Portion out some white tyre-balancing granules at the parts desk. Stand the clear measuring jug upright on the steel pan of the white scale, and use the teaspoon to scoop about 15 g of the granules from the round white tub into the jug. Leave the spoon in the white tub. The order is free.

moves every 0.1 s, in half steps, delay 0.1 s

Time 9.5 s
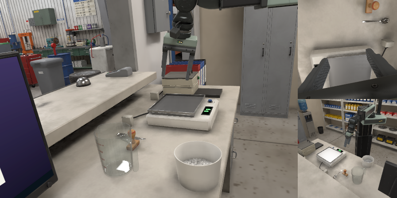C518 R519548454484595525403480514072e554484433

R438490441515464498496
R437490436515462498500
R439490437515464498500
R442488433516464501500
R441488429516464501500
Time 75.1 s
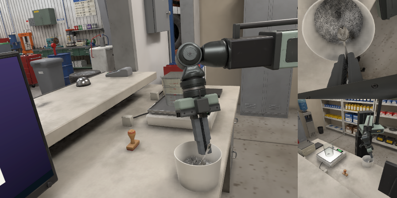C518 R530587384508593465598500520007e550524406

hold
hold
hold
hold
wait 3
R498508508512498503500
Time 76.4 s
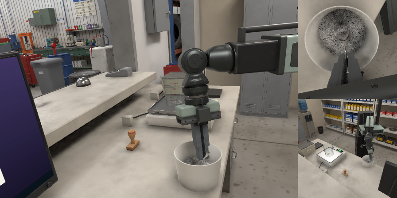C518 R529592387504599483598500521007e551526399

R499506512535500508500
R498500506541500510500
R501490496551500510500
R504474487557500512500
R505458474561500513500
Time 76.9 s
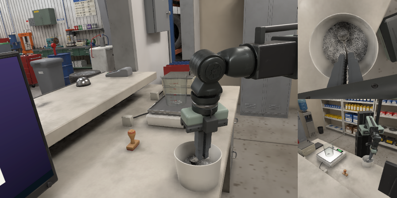C518 R529590388495597525598500521007e557526376

R507442467561500513500
R507434467557500512500
R506430473553500511500
R504434480543500508500
R501446488534500506500
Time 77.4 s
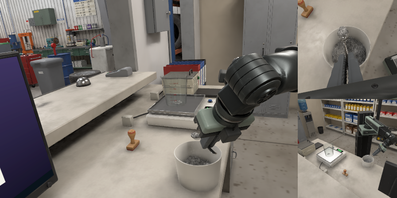C518 R530574381485573567598500521007e563526346

R502468494520500504500
hold
hold
hold
hold
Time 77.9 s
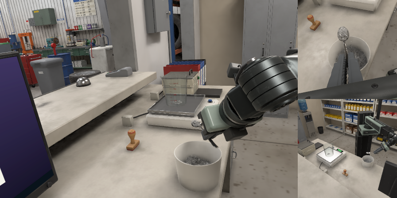C518 R530570380484567573598500521007e563526342

hold
hold
R500500500
R500494500
R500482500e498484499
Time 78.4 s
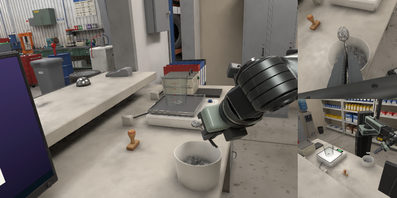C518 R530570380484567573598500521007e563526342

R500470500e498470499
R500458500e498462499
R500450500e499456498
R500440500e500454494
R500442500e500454494
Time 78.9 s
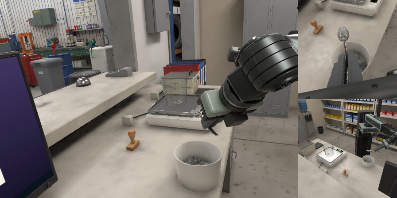C518 R530561380484566573598500521007e563518342

R500444500e499454496
R502448501e500454500
R502446501e501454498
R500448500e498454499
R500448500e498454499
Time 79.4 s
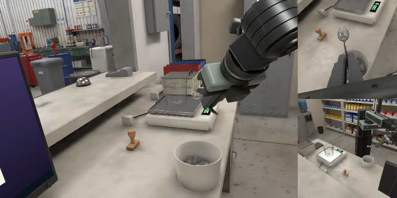C518 R531548380484565574598500521007e563505342

R499448502e498454499
R499448502e498454499
R500448500e498454499
R500448500e499454498
R500448500e499454498
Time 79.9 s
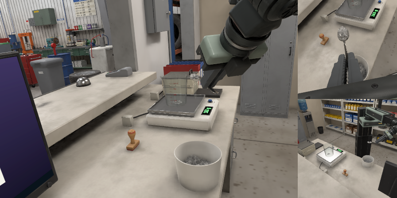C518 R530535380484566574598500521007e563493342

R500448500e498454499
R500450500e498454499
R500456500e498454501
R500466500e499460504
R500478500e499476502
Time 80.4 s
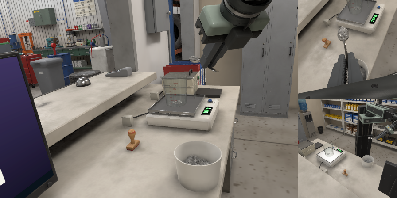C518 R530523380484566573598500521007e563480342

hold
hold
hold
hold
R493498525500506500500
R483498551500512500500
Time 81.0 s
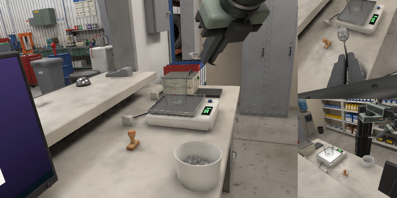C518 R530522381485567573598500520007e562477344

R477498573500516500500
R476496583502516501500
R477496589502518501500
R474496597502518501500
R475496603502520501500
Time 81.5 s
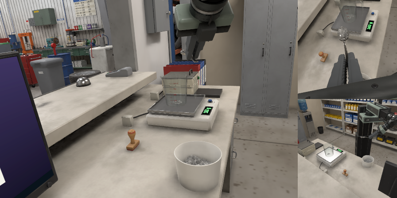C518 R524522401496566575600500506007e552477356

R478496606502520501500
R479496608502518501500
R481496609502518501500
R484498612502518501500
R486498608502516501500
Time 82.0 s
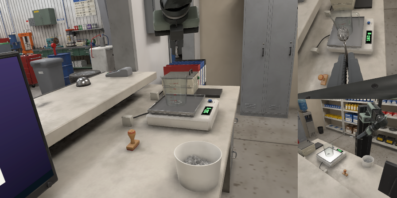C518 R519521429509566575599500488007e539477380

R488498607500514500500
R491500605499514502500
R493500604499514502500
R494498602500514500500
R497498599500514500500
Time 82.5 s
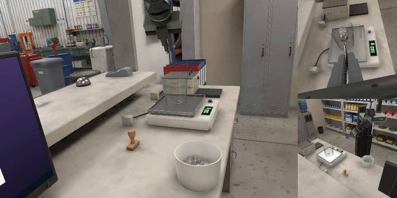C518 R516522460520567572596500473007e528477410

R499500598499514502500
R501502598499512502500
R502508594495510503500
R506522589488510505500
R508534581481510509500
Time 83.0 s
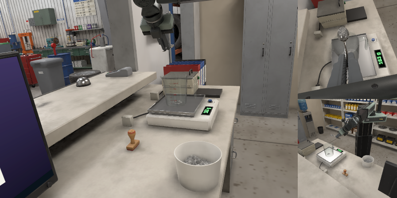C518 R517524484527570566593500463007e523477435

R508544565474508511500
R508548546469504514500
R505548524466502515500
R503544511466500515500
R504540507466500515500
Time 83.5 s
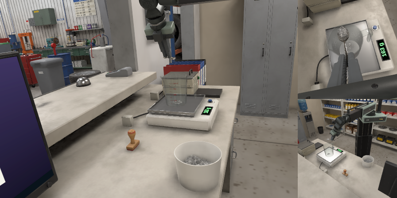C518 R518536495520588544591500459007e528477457

R504534509466500515500
R505530512465500515500
R507524512464500517500
R508520515464500517500
R508512517464500517500
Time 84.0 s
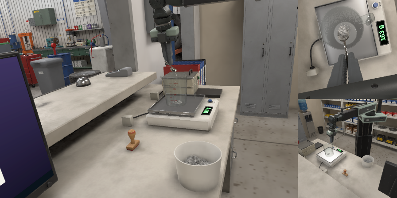C518 R520543498508598517591500459007e535477472

R507506519465500515500
R508500521465500515500
R510494522464500517500
R510486522464500517500
R508480521465500515500
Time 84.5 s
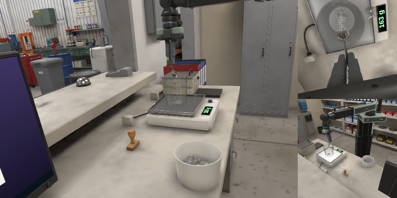C518 R522543504492598482591500459007e547477500

R509474519466500515500
R507470519466500515500
R508468517469500514500
R506472514474500511500
R505476510481500509500
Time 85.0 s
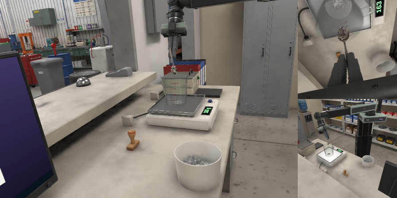C518 R524536508480587456591500459007e555477520

R503486505488500505500
hold
R500498500
hold
R501500496
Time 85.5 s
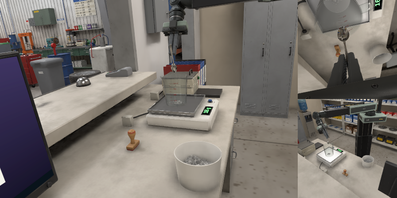C518 R525534509478584451591500459007e556477524

R495498474500496500500
R490498447500492500500
R488496419498488499500
R487496401498486499500
R490496391498484499500
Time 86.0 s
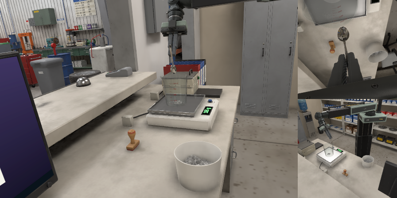C518 R523534496481584449594499465007e554477515

R493498388500484500500
R497498389500484500500
R498498389500484500500
R498500389502482501500
R501502388502482501500
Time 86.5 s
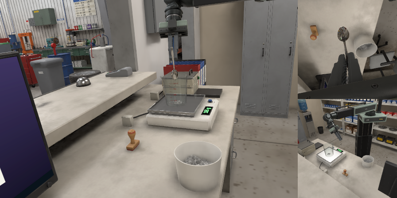C518 R521534467489584447598500479007e549477491

R502502390502484499500
R502504390504486499500
R503504388504484499500
R506506391506484500500
R508506392506484500500
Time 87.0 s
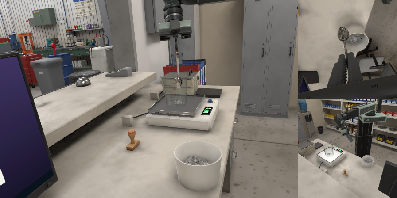C518 R522535435498587450600500495007e546477458

R510506393506484500500
R511508391508484500500
R512508393508486500500
R516508392510486501500
R518508393510484501500
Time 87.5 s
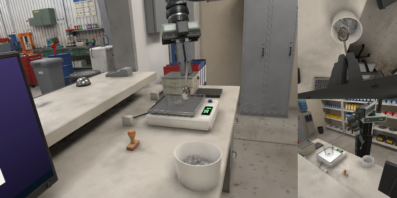C518 R525538407504591458600499509007e546477429

R519508399510486501500
R520508410508488502500
R517506426508490502500
R514506444506492502500
R507502469502494501500
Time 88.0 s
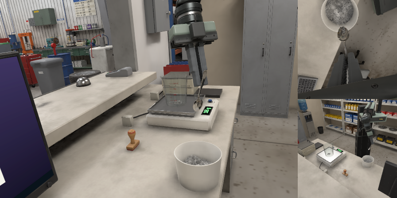C518 R529540386507594466598500519007e549477409

R503500488
hold
hold
hold
R499506502
R500516500e500516500
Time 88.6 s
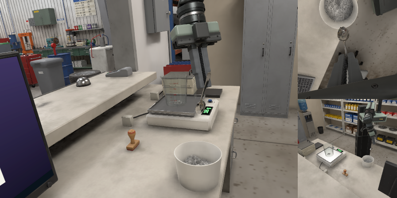C518 R530540384507594466598500521007e550477405

R500528500e501528498
R500538500e501538498
R500548500e501544496
R500558500e502546492
R500558500500500500500e502546492
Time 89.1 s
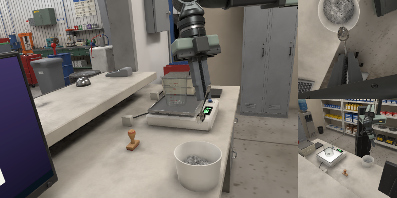C518 R530549383507594467598500521007e550485405

R500558500e501546496
R499558502e501546498
R499556502e501546498
R500554500e500546500
R500554500e500546500
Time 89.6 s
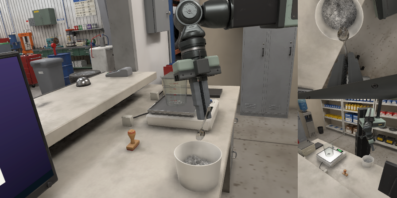C518 R530562384507595468598500521007e550497404

R500556500e501546498
R500556500e501546498
R500556500e501546498
R500554500e500546500
R502556501e500546500
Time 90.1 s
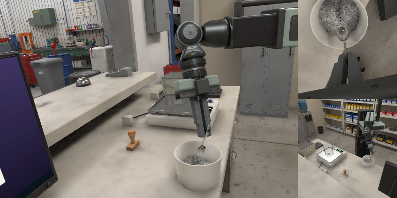C518 R530576383507594468598500521007e550512404

R500556500e501546498
R500554500e500546500
R500550500e499546504
R500540500e498542508
R500524500e499526504
